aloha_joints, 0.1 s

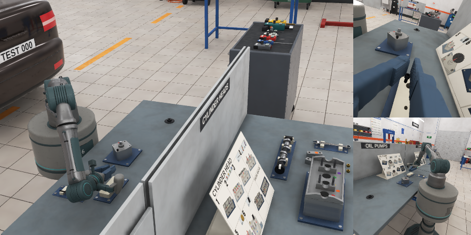R joints 25 67 75 39 106 27, 519 -63 86, -43 87 -24, 90 43 -5, 7. Torso joints 207. Base. Camera 1767 -833 1076, -65 60 -46, 70 72 -4
[0.438, 1.163, 1.303, 0.683, 1.854, 0.467, 0.08, 0.207, 0.000, 0.000, 0.000]

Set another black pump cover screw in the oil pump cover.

[0.379, 1.117, 1.327, 0.569, 1.822, 0.423, 0.00, 0.207, 0.000, 0.000, 0.000]
